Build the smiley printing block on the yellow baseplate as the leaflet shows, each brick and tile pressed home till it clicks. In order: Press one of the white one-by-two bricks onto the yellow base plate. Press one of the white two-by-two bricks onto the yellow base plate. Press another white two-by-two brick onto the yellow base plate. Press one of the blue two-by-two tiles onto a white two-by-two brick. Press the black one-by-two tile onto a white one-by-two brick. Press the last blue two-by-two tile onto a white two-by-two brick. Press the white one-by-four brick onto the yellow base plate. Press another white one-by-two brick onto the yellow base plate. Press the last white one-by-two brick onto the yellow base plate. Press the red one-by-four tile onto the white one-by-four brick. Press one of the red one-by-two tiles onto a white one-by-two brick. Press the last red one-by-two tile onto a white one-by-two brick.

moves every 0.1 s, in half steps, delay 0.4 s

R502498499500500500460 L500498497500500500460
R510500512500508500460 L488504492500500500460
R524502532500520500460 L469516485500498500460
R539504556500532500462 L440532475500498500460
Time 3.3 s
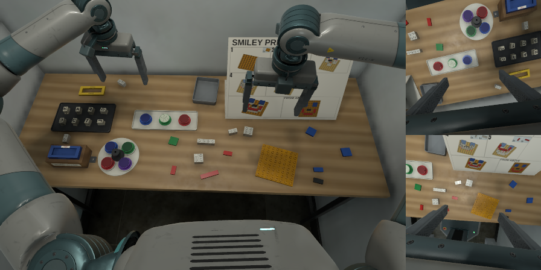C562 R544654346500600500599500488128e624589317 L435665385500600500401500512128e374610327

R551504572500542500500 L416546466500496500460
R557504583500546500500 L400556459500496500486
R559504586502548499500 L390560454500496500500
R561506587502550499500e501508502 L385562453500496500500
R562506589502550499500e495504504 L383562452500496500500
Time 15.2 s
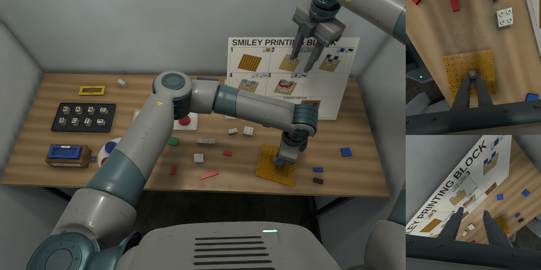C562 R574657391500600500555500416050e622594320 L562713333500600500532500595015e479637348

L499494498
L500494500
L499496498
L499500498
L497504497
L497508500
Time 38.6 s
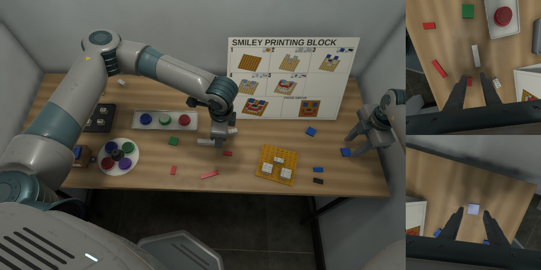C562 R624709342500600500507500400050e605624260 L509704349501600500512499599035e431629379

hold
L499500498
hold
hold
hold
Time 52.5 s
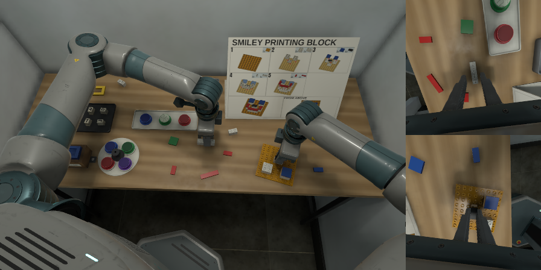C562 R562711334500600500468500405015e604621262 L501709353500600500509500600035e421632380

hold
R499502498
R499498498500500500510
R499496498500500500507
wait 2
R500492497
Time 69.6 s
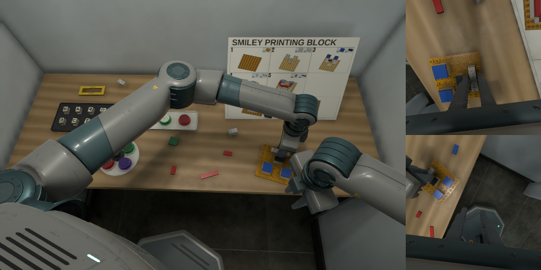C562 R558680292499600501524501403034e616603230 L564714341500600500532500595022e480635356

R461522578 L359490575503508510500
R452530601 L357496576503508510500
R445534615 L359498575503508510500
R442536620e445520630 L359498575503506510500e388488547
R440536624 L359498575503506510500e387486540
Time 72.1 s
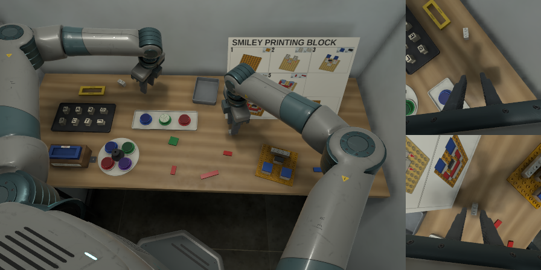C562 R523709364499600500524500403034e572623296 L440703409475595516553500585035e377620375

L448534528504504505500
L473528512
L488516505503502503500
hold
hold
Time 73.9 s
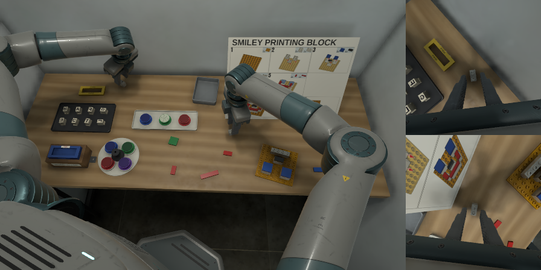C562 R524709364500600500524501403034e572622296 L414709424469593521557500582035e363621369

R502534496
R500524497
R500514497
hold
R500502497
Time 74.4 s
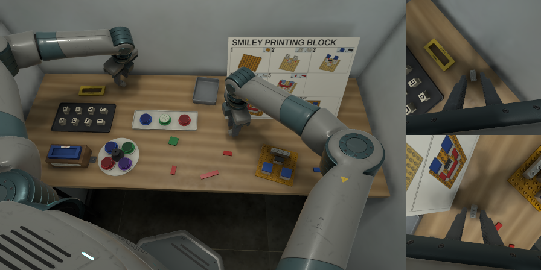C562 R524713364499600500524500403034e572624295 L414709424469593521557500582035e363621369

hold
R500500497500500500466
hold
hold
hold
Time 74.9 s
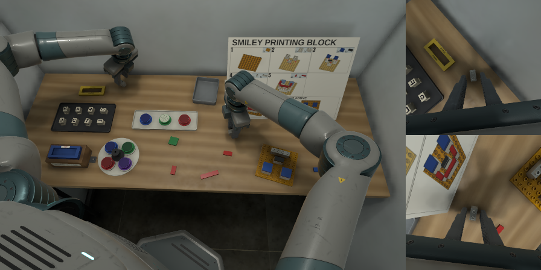C562 R524716364499600500524501403034e572626296 L414709424469593521557500582035e363621369

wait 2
R500474497500496500500
R503448495500490500500
R517424486502478499500
R533416474500466500500
R555428459500456500500
R572448449500452500500
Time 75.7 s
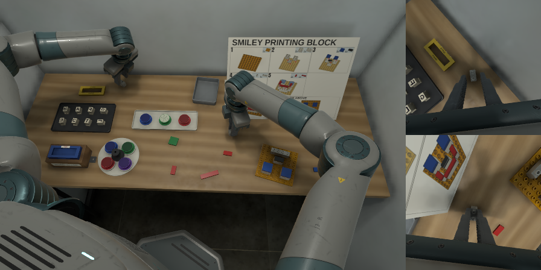C562 R524716364499600500524500403015e572626296 L414709424469593521557500582035e363621369

R583470440500452500500
R589484438499452498500
R592492435499452498500
R592498435499452498500e562494434
R592500435500452500500e563496429
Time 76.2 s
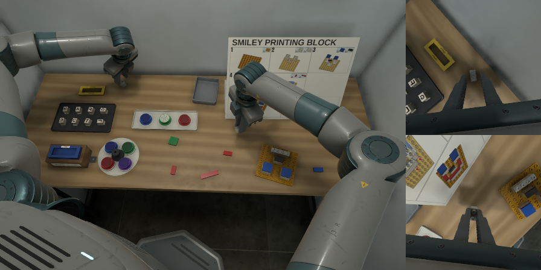C562 R531702359500600501545501411015e580618290 L414709424469593521557500582035e363621369

R592500435500452500500e560496426
R591500434500452500500e556500427
R591502434499452498500e553502424
R588508436499454498500e546506430
R580518443497456500500e540512435
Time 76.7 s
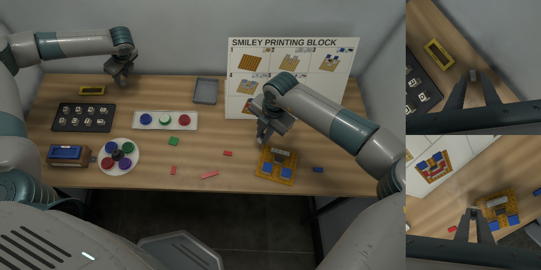C562 R549700348500600501571501430015e594616276 L414709424469593521557500582035e363621369

R562530456498464501500e527516454
R541536471500474500500
R520528483500484500500
R509516492
hold
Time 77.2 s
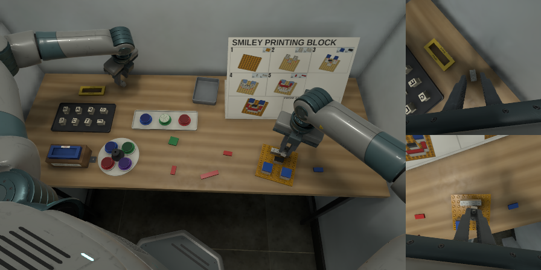C562 R566702336500600501590500456015e605616261 L414709424469593521557500582035e363621369

hold
hold
R500512497
R500526497
R500534497
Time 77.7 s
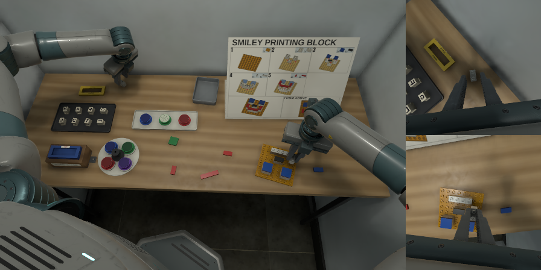C562 R572707332500600500595500468015e607618257 L414709424469593521557500582035e363621369

R500532497
R500524497
R500516497
R502512499
R500510497
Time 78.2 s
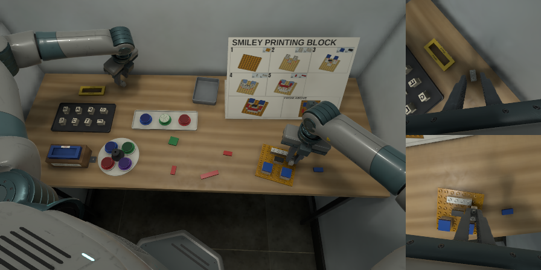C562 R572711332500600500595500468015e607620257 L414709424469593521557500582035e363621369

R500510497
R500512497
hold
hold
hold
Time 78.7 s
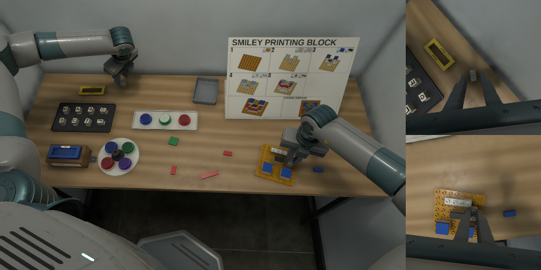C562 R572714332500600500595500468015e606622258 L414709424469593521557500582035e363621369

L496500501
L490504503
L488514505
L493524504
L497530500
L502530499
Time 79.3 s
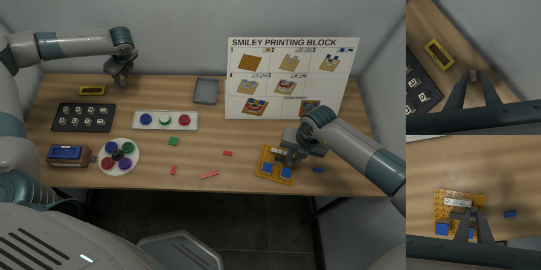C562 R572714332500600500595500468015e606623258 L413709424469593521557500582035e363621369

L502522499
L502514499
hold
hold
hold
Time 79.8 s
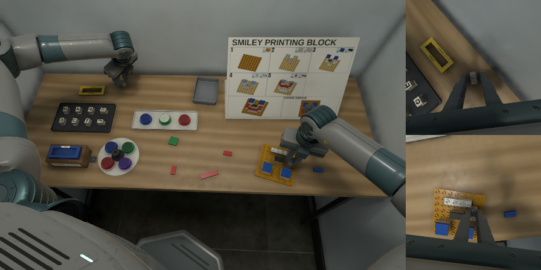C562 R572714332500600500595500468015e606623258 L412714425469593521557500582035e364623369

L500498497500500500466
hold
hold
hold
hold
hold
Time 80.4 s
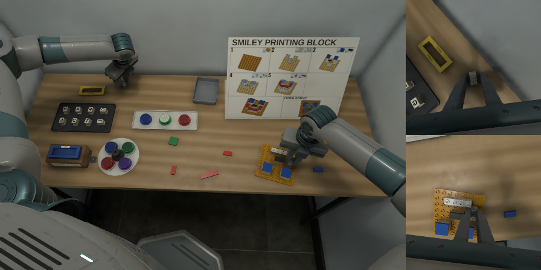C562 R572714332500600500595500468015e606623258 L412716425469593521557500582033e364624369

R500502497 L503468497500504500500
R500498497502500499510 L510438494500508500500
R500498497502500499507 L534414479500516500500
R500492497 L561410461500522500500
R499466496 L592430441500528500500
R492442494500504500500 L612456429500532500500e548482525
R465424483500516500500 L624478421500532500500
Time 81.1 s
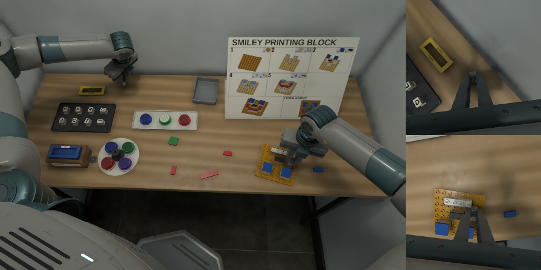C562 R572715332500600500595500468025e606623258 L412713425470593522559500581015e363623369

R432420469500528500500 L628492419500534500500
R398430453500536500500 L629496417500532500500
R378442446500540500513e488466520 L629498417500532500500
R367454439498542501500e482470531 L631498416500532500500
R366458438500542503500e475474539 L631498416499534498500
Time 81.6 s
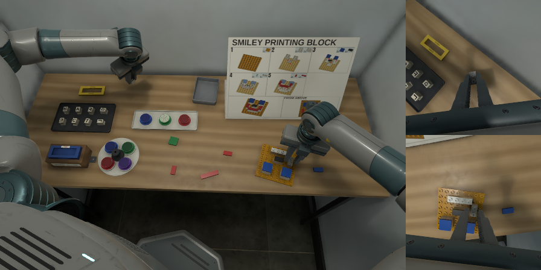C562 R571708332500600501594500465022e607619257 L429701415474593527572500569015e367618371

R365462436500542503500e469478547 L632498415499534498500
R365462436500542503500e463474552 L632498415499534498500
R363462437498542501500e456476563 L632498415500532500500e625504520
R363462437498544501500e449476569 L631498416500532500500e629502514
R363462437498544501500e441478576 L631496416500532500500
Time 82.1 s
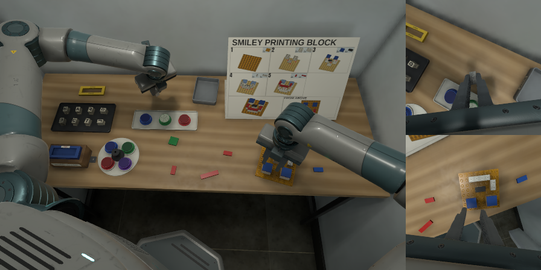C562 R548696322501600501582500442035e605612261 L455700399481593533586500551015e385619378

R363464437498544501500e428472582 L632498415500534500500
R363464437500542503500 L632498415499534498500
R365462439500542503500 L632498415499534498500
R374464441500540503500 L631498416499532498500
R387468446498536501500 L631498416500532500500
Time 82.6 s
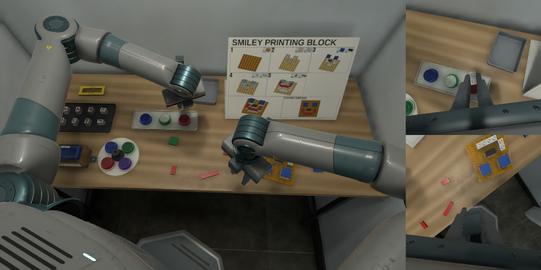C562 R522689310501600501562500421035e596606273 L481700383488593536595500531015e409619381

R407476455498530501500 L632498415502534499500
R429480466498522501500 L632496415502534499500
R455488478500514500500 L632496412500534497500e621502458
R476492487 L631498413499532498500e619500452
L631498413499532498500
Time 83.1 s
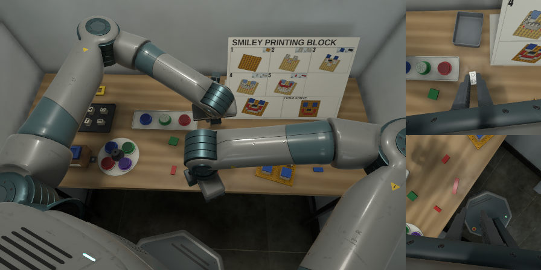C562 R496682299500600501538501407035e578600289 L507700367496593537600500509015e435620379

L631500416500532500500
L620508422502530499500
L602516432502528499500
L572528449500522497500
L545536467500516497500
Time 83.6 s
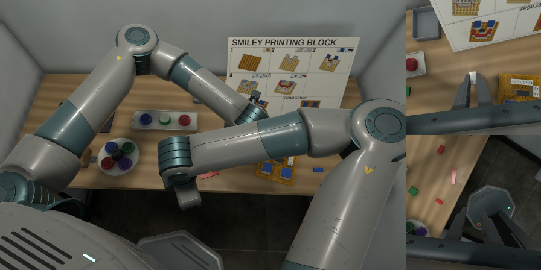C562 R487680295501600501528500404035e569597295 L533700351505593537599500487015e460620371

L523530483
hold
L500504497500502500500
hold
hold
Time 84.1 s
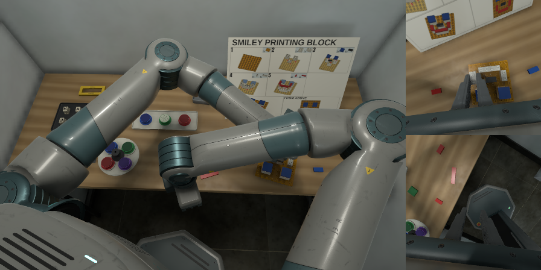C562 R487680294500600500528500404035e569598295 L552704339511593536595500470015e475624361

L499498498
hold
hold
R497500500 L499500498
L497500500
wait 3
L499512498
L497526500
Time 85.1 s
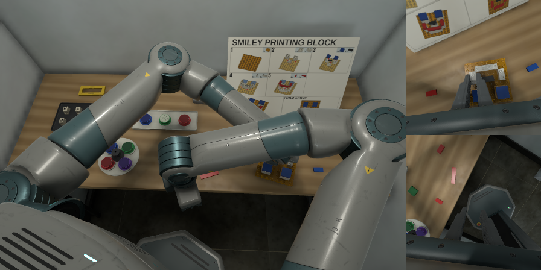C562 R487680295500600500528500404035e569598295 L553706338512593536595500468015e476625360

L497534500
L499532498
L499524498
R499498498 L499516498
L499512498
L499510498
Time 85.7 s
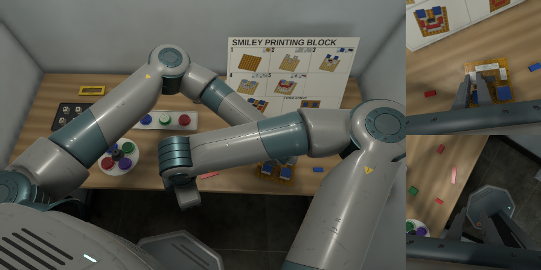C562 R487680295500600500528500404035e569598295 L553710339512593535595500468015e476627360

L499510498
L499512498
hold
hold
hold
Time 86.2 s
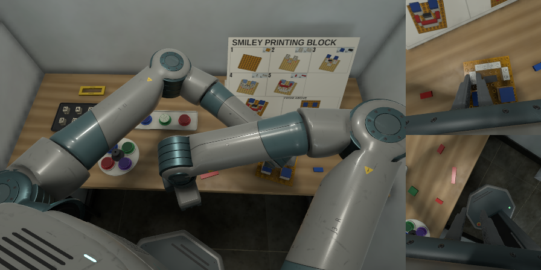C562 R487680295500600500528500404035e569598295 L553714339512593536595500468015e476630360

L499502498
L499498498500500500510
L499498498500500500507
hold
hold
L499490498
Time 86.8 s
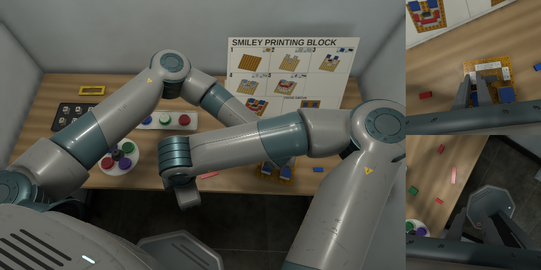C562 R487680295500600500528500404035e569598295 L553714339512593536595500468015e476630360

L499472498
L496448501497500500500
L475426511494498502500
L448416523490496503500
L418422536485494504500e420446554
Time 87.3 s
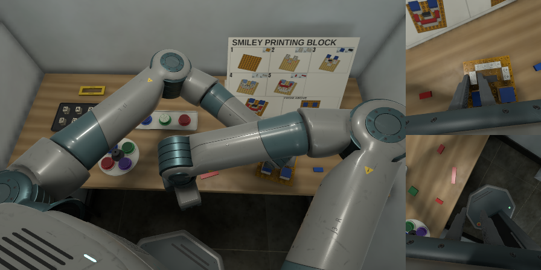C562 R487680295500600500528500404035e569598295 L553714339512593536595500468022e476630360

R500502503 L397434545481492505513e397454564
R508514519e518514493 L385446553480492507500e381466564
R519532541e524526491 L382452555480492507500e374476562
R534552565 L380456557480494507500e371478552
R544570586 L379458555481492505500
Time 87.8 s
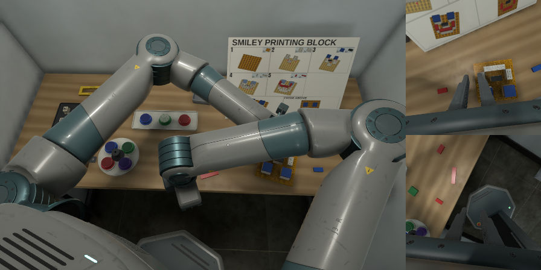C562 R487680295500600501528500404035e569598295 L545701342510595531595500470022e470623365

R553580597 L379458555481492505500
R554584601 L379456555481492505500
R550586591 L380456554480494507500
R543584579 L382458552480494507500
R532578557 L392460549482494507500
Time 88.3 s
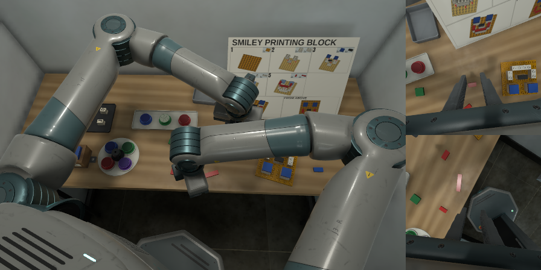C562 R492688305500600500528500404035e573603294 L522692353506598518597499475035e445616376

R521566537 L403464543485494504500
R511542519 L422468535488494505500
R505522506 L440474525491496502500e438488498
L463484515494498502500
R500502497501500502500
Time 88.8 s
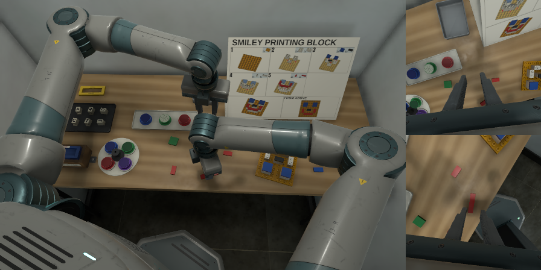C562 R500705322500600500528500404035e577616292 L499684364502600505598499479035e418613381

hold
L499498498
hold
hold
hold
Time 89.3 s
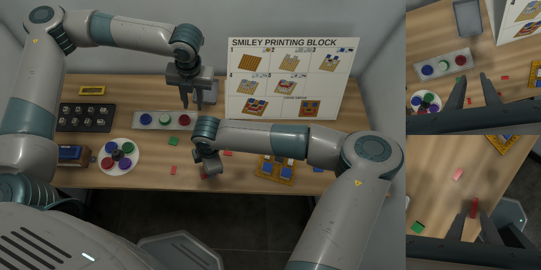C562 R501709323500600500528500404035e577620292 L489680369501600500598499481035e405611381

hold
R502496496 L502496496
hold
hold
R500498497
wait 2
R500518497e500510500
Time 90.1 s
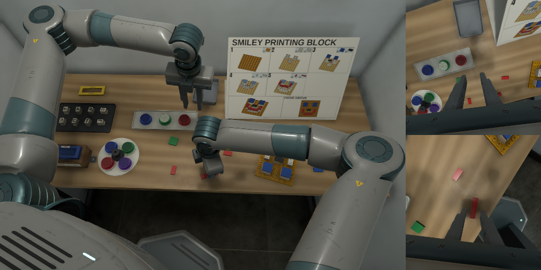C562 R501709323500600500528500404035e577620292 L489680369500600500598500481035e405611381

R503536497500502500500e500518500
R503548497e494530502
R503544497
R500532497
R500520497
R500510497
hold
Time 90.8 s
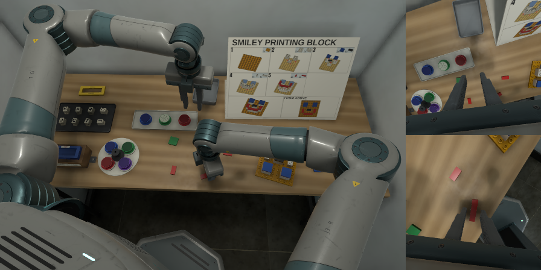C562 R502714323500600500527500404035e577622292 L489680369500600500598500481035e405611381

hold
R500500497500500500466
hold
R500498497
hold
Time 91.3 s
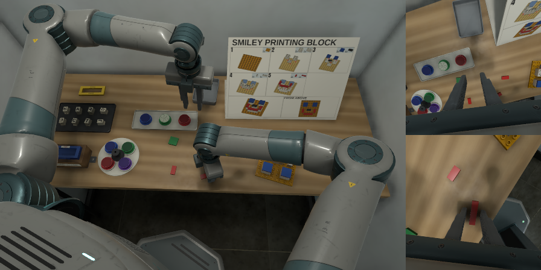C562 R501718323500600500527500404035e576625292 L489680369500600500598500481035e405611381

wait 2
R503472497500502500500
R508444501500508500500
R532418507500516500500
R558412513500524500500
R595430522500530500500
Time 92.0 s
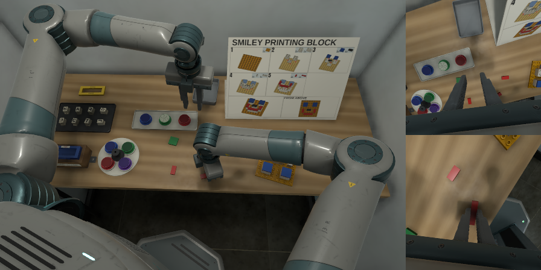C562 R501718323500600500527500404015e576625292 L489680369500600500598500481035e405611381

R620454530500534500500
R636478534500536500500
R642490538500536500500
R644496538502536499500e556496437
R644498538502534499500e547498444
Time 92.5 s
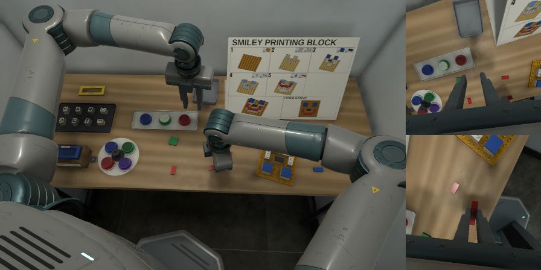C562 R511704326500600500514500401015e582617288 L489680368500600500598500481035e405611381

R643498536502534499500e541498447
R640500536502534499500e534500456
R631508534502532499500e526508465 L500500497
R617514530502530499500
R586528521502524499500
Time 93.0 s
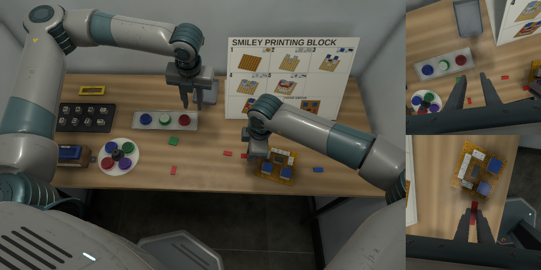C562 R539703334499600500490500400015e595615275 L489680369500600500598500481035e405611381

R556536513502516499500
R528530505
R511518501500504500500
R502506499500502500500
hold
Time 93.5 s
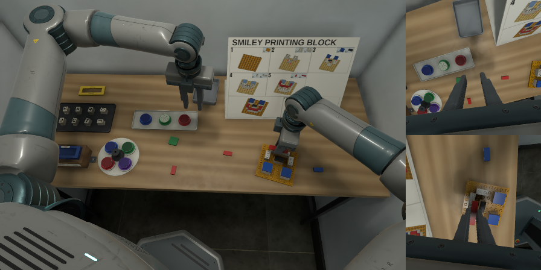C562 R562706340499600500470500405015e601616267 L489680368500600500598500481035e405611381

R499498498
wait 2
R500502497
R502506499
R502510499
R500510500
R499510498
